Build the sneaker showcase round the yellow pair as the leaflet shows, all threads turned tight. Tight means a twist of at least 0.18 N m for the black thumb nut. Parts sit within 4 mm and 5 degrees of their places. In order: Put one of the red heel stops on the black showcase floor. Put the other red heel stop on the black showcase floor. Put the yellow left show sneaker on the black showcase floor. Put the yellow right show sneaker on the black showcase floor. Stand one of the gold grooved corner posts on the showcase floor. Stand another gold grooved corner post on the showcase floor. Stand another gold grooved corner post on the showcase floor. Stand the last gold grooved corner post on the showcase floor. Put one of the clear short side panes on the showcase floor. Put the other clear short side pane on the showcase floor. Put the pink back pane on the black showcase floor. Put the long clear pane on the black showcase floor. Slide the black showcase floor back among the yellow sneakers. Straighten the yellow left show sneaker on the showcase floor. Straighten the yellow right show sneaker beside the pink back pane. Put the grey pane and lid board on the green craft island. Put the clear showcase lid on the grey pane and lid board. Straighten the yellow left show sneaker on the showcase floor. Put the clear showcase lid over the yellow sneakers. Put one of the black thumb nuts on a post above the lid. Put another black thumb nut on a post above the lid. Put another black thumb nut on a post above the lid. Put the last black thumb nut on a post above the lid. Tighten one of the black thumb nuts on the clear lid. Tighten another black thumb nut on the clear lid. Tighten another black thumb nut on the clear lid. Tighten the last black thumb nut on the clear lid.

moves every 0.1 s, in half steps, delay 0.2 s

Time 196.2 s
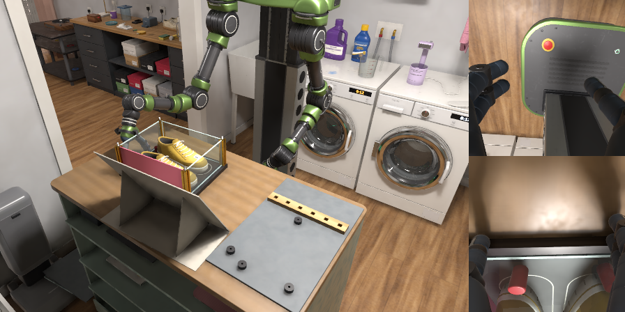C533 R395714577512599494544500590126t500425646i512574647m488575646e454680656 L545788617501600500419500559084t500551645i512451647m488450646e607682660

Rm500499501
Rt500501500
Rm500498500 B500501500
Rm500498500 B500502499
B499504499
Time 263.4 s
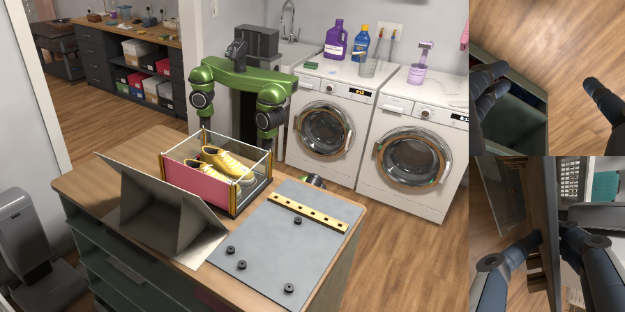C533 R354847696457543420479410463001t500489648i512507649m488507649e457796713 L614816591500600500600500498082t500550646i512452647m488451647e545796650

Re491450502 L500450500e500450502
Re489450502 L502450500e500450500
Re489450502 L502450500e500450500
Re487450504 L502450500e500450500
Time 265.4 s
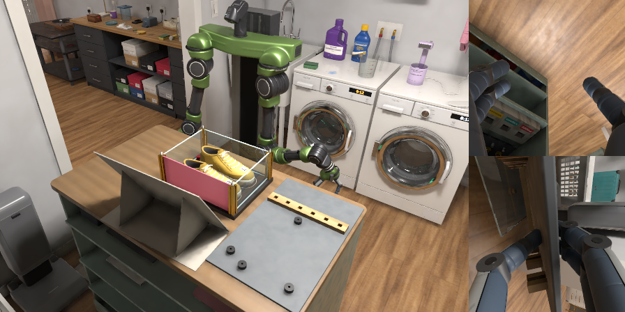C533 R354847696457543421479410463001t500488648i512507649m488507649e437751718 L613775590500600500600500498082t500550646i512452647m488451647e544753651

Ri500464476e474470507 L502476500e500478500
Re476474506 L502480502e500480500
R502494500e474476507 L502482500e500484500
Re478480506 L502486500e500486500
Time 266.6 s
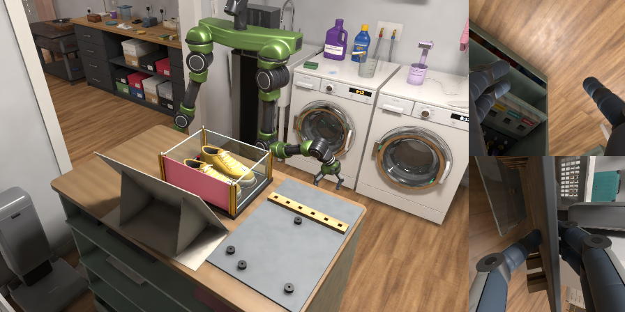C533 R354846696457543421479410462001t500488648i512507649m488507649e428741720 L614767590500600500600500498082t500550646i512452647m488451647e544745651

R488432477518500491500
R489422475522500490500
R486418477525500489500
R488418479525500489500
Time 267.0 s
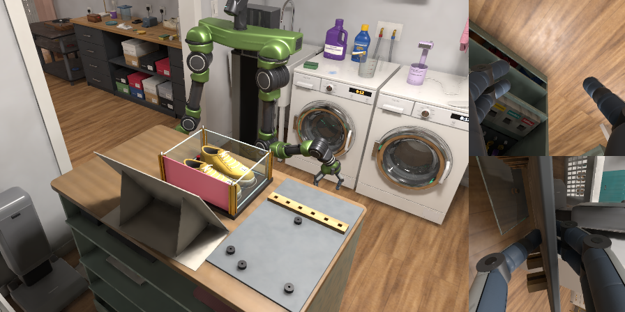C533 R352840693459550424475414456001t500488648i512507649m488507649e438743716 L614767590500600500600500498082t500550646i512452647m488451647e544745651

R487418481525500489500
R487422481525500489500
R489424482525500489500
R489428482523500488500
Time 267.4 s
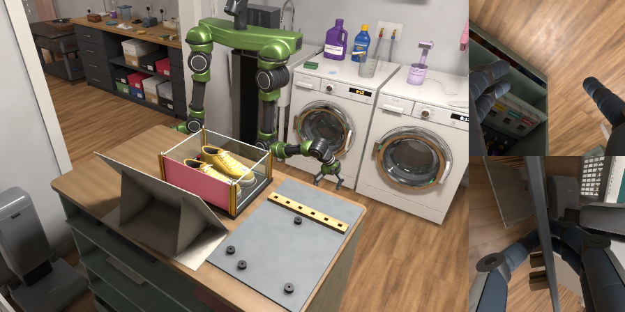C533 R350825689464567435468426442001t500488648i512505648m488507649e445745714 L614767590500600500600500498082t500550646i512452647m488451647e544745651

R488430479523500488500
R486434477521500488500
R485438475518500489500
R485442473518498491500
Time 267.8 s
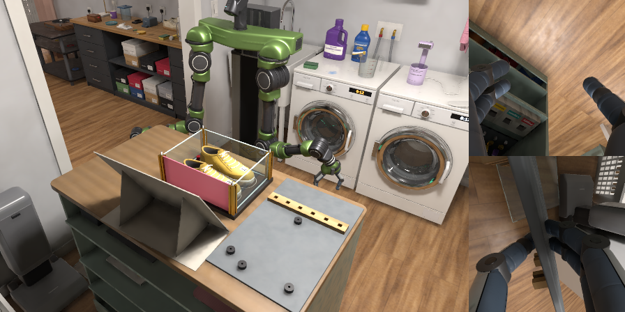C533 R348814685470578446462438431001t500487649i512504648m488507649e443744712 L614767590500600500600500498082t500550646i512452647m488451647e544745651

R485444471516498491500
R484448468516498491500
R484452468514500493500
R484456468514500493500m500476487
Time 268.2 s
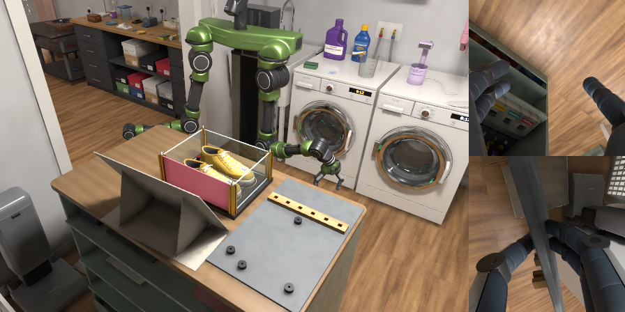C533 R345805680475586455459449425001t500487649i512504648m488507649e437743709 L614767590500600500600500498082t500550646i512452647m488451647e544745651

R484458468511500494500
R482462468509500494500
R482466466509500496500
R480470465507500497500
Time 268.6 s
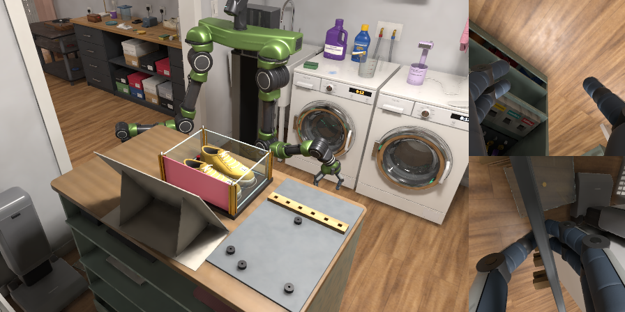C533 R342799675479590462457456421002t500487649i512504648m488507649e430741706 L614767590500600500600500498082t500550646i512452647m488451647e544745651

R482476466504500499500
R484480468
R487484473
Rt500533482i500465475m500473486
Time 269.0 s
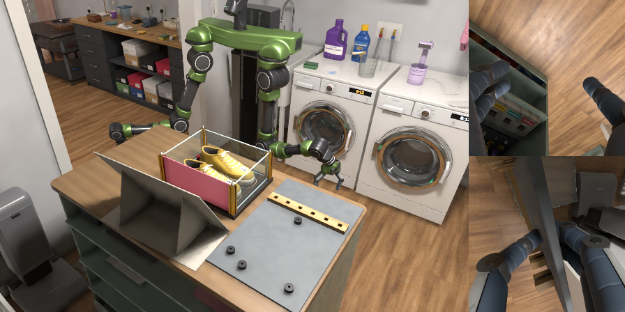C533 R338795668481593467455462419002t500488648i512505649m488508650e423738702 L613767590500600500600500498082t500550646i512452647m488451647e544745651

R497488493
hold
hold
hold
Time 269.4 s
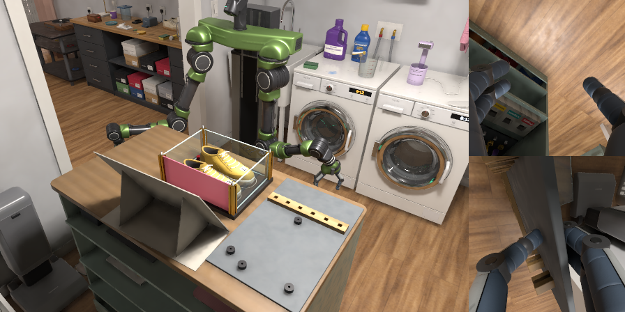C533 R337794665482593467455463419002t500488648i512506649m488509650e420737700 L613767590500600500600500498082t500550646i512452647m488451647e544745651

hold
hold
hold
R502490500 L502498502
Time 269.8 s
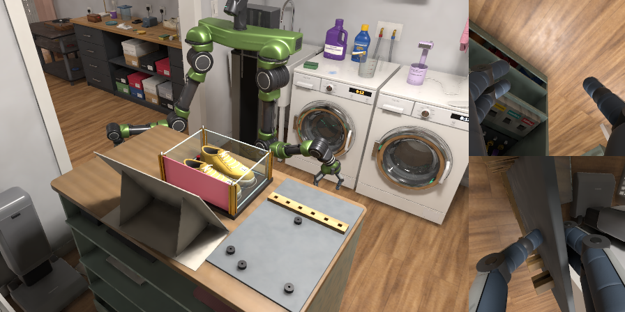C533 R337794665481593467455462419002t500488648i512506649m488509650e420737700 L613767590500600500600500498082t500550646i512452647m488451647e544745651

R502484500e500490500 L502492502e500490502
R502476500e500480500 L502484500e500482502
R502466502e500472500 L502476500e500472500
R502460502e500466500 L502470500e500466500
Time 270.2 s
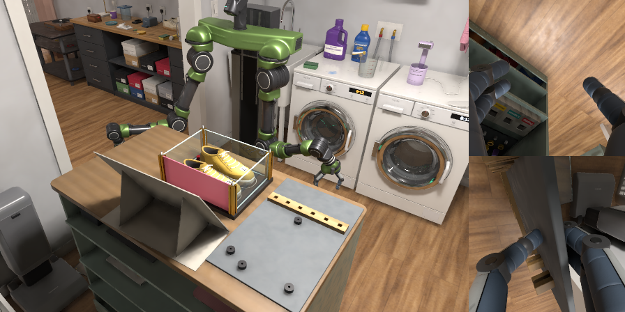C533 R337793665481593467455462419002t500488648i512506649m488509650e420737700 L613766591500600500600500498082t500550646i512452647m488451647e544745651

R502452502t500532483i500464473m500473485e500460500 L502462500e500460500
R502446500498498502500e500454500 L502454500e500454500
R502438500e500450500 L504448501e500450498
R504432501e500448500 L504440501e503448496
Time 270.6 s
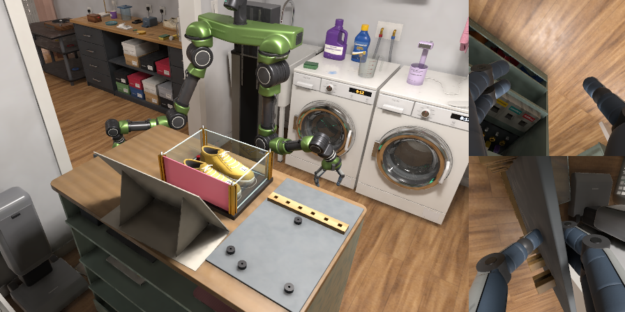C533 R337787665482593467455462419002t500488648i512506649m488509650e420731700 L613760590500600500600500498082t500550646i512452647m488451647e544739651

R504428503e500448500 L504438501e503448496
R504430503e498448500 L502440502e502448498
R502436502e498448500 L502446502e500448500
R502442502e498448500 L502450500e500448500
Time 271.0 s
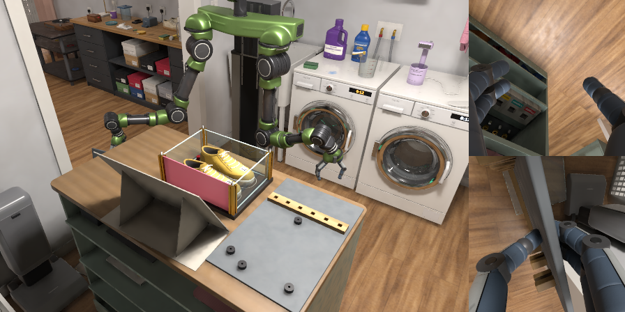C533 R337778665481592467456462419002t500488648i512505648m488508650e420722700 L614750590500600500600500498082t500550646i512452647m488451647e545730650

R502442502e498448500 L502452500e500448500
R502442500e498448500 L502450500e500448500
R502438500e498448500 L502448500e500448500
R504438501e500448500 L502448500e500448500
